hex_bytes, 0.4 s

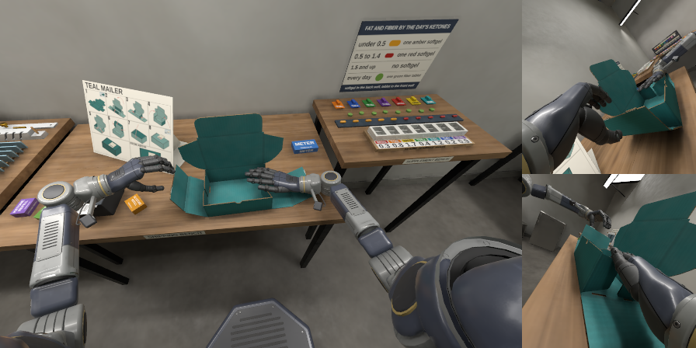R 15 611 407, -67 74 -2, -73 -65 22, 27, tips 50 105 74, 26 141 100, 4 154 102, -17 145 97, -40 123 85. L -300 478 377, 61 69 39, -58 72 -37, 60, tips 15 -9 125, 21 -84 125, 4 -84 125, -12 -85 122, -27 -87 109. Base. Head -9 50. Camera 622, 0 77 64, 100 0 0

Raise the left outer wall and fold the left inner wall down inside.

800800800800800800B79800800800800800800800800800800800800800800800862A7D95E8C879379783C8007C7800800837800800836801800836800800837802800800800800800
